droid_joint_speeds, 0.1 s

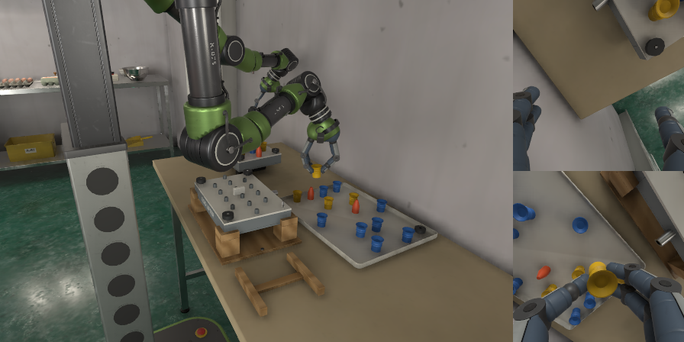R joints -20 -4 113 -31 -89 -125, 455 -138 161, -5 4 -100, -76 64 6, 13, tips 0 -15 143, 12 17 146, -12 13 146. L joints 16 48 40 -35 -109 -62, 647 450 193, 0 0 -100, -77 64 1, 126, tips 0 75 145, 12 -74 147, -12 -74 147. Torso joints 797. Base. Camera -156 -851 535, 45 80 -38, 87 -49 1

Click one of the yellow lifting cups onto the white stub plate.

[-0.82, -0.31, 0.29, -0.10, -0.15, 0.29, 1.00, 0.000, 0.000, 0.000, 0.000, 0.000, 0.000, 0.000, 0.000, 0.000, 0.00, 0.01, -0.01, 0.00, 0.00, 0.00, 0.00, 0.000, 0.000, 0.000, 0.000, 0.000, 0.000, 0.000, 0.000, 0.000, 0.000, 0.000, 0.000, 0.00]
